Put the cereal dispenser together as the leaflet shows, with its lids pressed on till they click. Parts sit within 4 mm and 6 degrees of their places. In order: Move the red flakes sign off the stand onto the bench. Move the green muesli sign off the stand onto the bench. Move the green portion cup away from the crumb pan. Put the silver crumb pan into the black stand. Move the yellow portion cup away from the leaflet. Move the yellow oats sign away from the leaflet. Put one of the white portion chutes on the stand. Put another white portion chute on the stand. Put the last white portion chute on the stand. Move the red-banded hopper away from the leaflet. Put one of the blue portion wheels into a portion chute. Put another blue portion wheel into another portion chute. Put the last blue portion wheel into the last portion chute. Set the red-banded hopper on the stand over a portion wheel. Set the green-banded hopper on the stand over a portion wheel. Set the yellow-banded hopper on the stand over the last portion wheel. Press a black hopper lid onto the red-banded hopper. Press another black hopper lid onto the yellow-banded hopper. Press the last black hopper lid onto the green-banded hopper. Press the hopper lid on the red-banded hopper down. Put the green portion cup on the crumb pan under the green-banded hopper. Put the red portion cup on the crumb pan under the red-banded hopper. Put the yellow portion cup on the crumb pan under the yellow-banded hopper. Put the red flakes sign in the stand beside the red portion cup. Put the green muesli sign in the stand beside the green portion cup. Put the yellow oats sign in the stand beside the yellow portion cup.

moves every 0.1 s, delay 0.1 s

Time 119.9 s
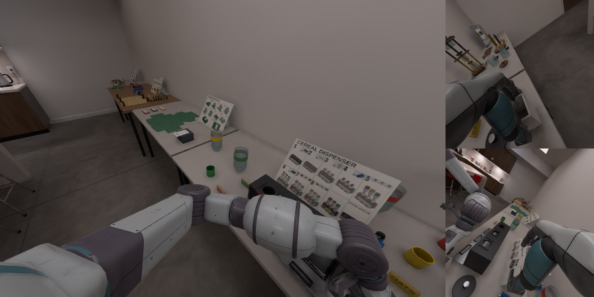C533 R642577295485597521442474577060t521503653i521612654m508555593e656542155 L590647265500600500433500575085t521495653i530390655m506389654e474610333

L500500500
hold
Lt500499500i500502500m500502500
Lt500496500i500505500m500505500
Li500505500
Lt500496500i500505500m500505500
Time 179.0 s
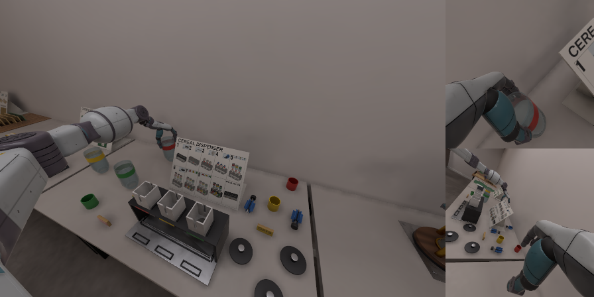C533 R642577295485597521442474577059t521503653i521612654m508555593e657542155 L410627458500600500437500423082t522493653i530391655m506390655e372557330

hold
hold
hold
hold
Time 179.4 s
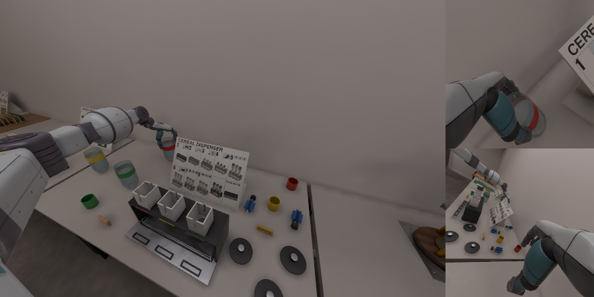C533 R642577295485597521442474577059t521503653i521612654m508555593e657542155 L410628459500600500437500423082t522493653i530391655m506390655e372558331

hold
hold
L500507501500500501500
L500514502501500501500
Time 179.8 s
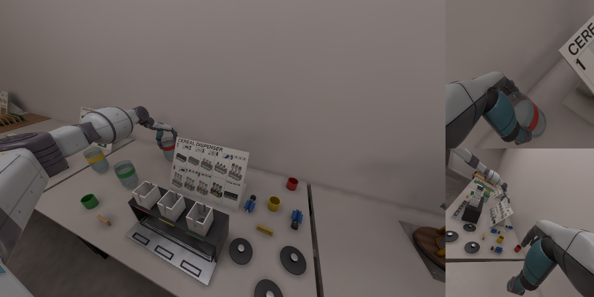C533 R642577295485597521442474577059t521503653i521612654m508555593e657542155 L410629459500600500437500423082t522493653i530391655m506390655e373558331

L501514502501500501500
L500508501e501499501
L500504500
L500503499
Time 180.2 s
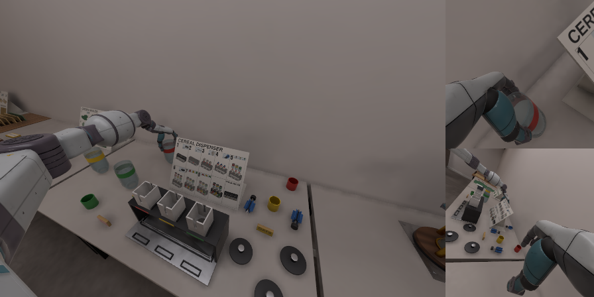C533 R642577295485597521442474577059t521503653i521612654m508555593e657542155 L410634459499600501437500423082t522493653i530391655m506390655e374560331

L500503499
L500502500
hold
L500501500
hold
